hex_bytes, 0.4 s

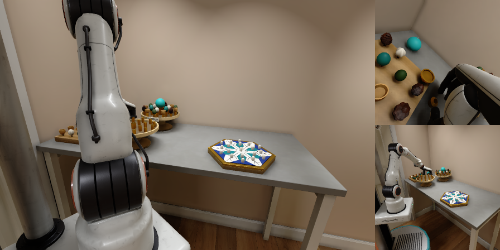R -349 337 917, 9 100 2, 13 -4 99, 22, tips 24 36 155, 24 97 156, 9 62 105, -14 58 94, -30 56 85. Base. Camera 361, 1 32 95, 100 -3 0

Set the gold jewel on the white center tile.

8137F08DE800800800E4580D83D8008137B7802800800800800800800800800800800800800
